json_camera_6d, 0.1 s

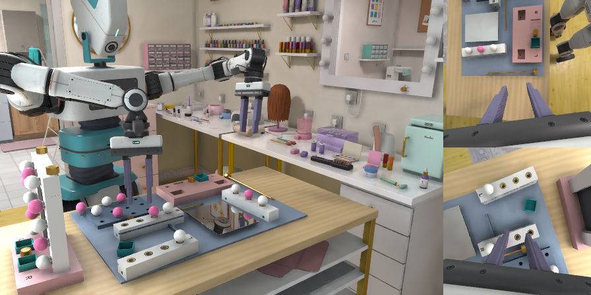R -215 136 999, 3 100 9, -99 4 -13, 38. L 98 -66 1359, -9 100 3, -69 -9 72, 47. Base. Camera 503, 1 -96 -27
{"right": {"position": [-0.215, 0.136, 0.999], "rotation": [0.136, 0.085, -0.987, -0.990, 0.042, -0.133], "gripper": 0.038}, "left": {"position": [0.098, -0.066, 1.359], "rotation": [-0.720, -0.042, -0.693, -0.689, -0.085, 0.720], "gripper": 0.047}, "base": [0.000, 0.000, 0.000]}

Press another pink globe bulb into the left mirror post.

{"right": {"position": [-0.256, 0.137, 1.035], "rotation": [0.026, 0.091, -0.995, -1.000, 0.003, -0.026], "gripper": 0.038}, "left": {"position": [0.098, -0.066, 1.359], "rotation": [-0.720, -0.040, -0.693, -0.689, -0.085, 0.720], "gripper": 0.047}, "base": [0.000, 0.000, 0.000]}
